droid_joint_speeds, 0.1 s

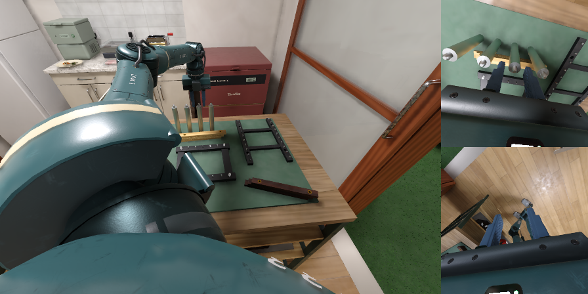R joints 143 73 -128 106 -73 99 -104, 388 -391 322, 0 1 -100, -73 -68 0, 46. L joints 108 76 -125 43 -74 82 27, 372 713 172, 0 -1 -100, 89 -46 0, 35. Torso joints 467. Base. Head 57 43. Camera 74 70 560, 40 62 -68, 84 -54 0

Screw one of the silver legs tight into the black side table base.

[0.00, 0.00, 0.00, -0.01, 0.00, 0.00, -0.01, 0.59, -0.12, -0.04, 0.00, -0.05, 0.08, -0.08, -0.02, 0.69, -0.001, 0.000, 0.000, 0.00, 0.00, 0.00]
